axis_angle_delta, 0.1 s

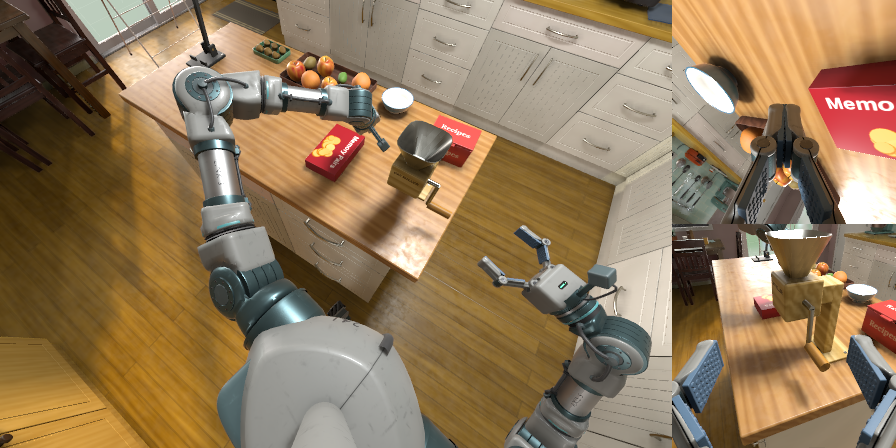R 425 -51 732, 18 98 -7, 98 -18 3, 96. L 593 409 608, 57 20 -79, -80 34 -50, 0. Base. Head 44 63. Camera 69 45 1199, 32 31 -90, 70 -72 0

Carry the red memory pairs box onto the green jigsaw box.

right position: 0.0 0.0 0.0; rotation: 0.68 -0.67 0.30 0.1
left position: 1.0 -0.1 -2.1; rotation: -0.80 0.43 0.42 3.6; gripper: 0.0
